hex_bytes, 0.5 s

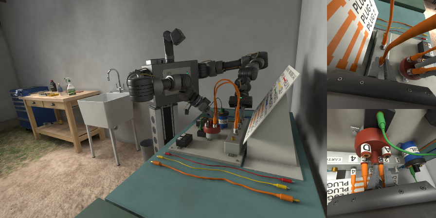R 254 309 890, 72 70 -3, 3 1 100, 14. L 354 309 835, -36 69 -62, -86 1 51, 14. Base. Camera 1237, -2 26 97, 100 9 0

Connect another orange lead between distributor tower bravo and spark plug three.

80E801808800800800FF77EF80280E800800800FFF800800800
